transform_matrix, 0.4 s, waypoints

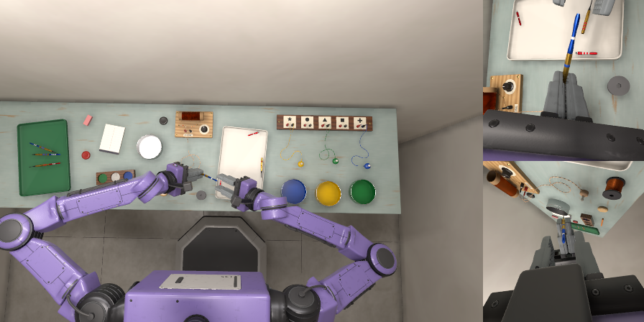R 399 -31 140, 37 77 -51, -89 14 -44, 31. L 430 50 102, 26 -59 -76, -90 14 -42, 6. Base. Camera 341 -89 1169, 13 -1 -99, 2 -100 1
right matrix: 0.271 -0.888 0.371 0.399 -0.618 0.135 0.774 -0.031 -0.738 -0.439 -0.513 0.140; gripper: 0.031
left matrix: -0.359 -0.895 0.263 0.430 -0.792 0.143 -0.593 0.050 0.493 -0.421 -0.761 0.102; gripper: 0.006
base: 0.000 0.000 0.000

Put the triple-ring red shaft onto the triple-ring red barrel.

right matrix: 0.663 -0.678 0.317 0.399 -0.659 -0.328 0.677 -0.032 -0.355 -0.658 -0.664 0.133; gripper: 0.052
left matrix: -0.231 -0.951 0.207 0.434 -0.879 0.113 -0.463 0.145 0.417 -0.289 -0.862 0.115; gripper: 0.000
